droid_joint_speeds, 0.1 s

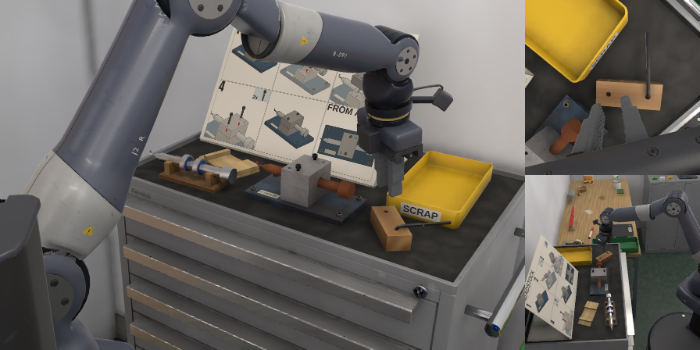R joints 63 41 64 3 64 10, 330 -508 87, 13 -15 -98, -96 -28 -8, 23. Torso joints 531. Base. Camera -567 -170 526, 90 -13 -42, -14 -99 2

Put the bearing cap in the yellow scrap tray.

[-0.35, -0.55, 0.75, 0.10, -0.79, -0.49, 0.42, 0.000, 0.000, 0.000, 0.00]
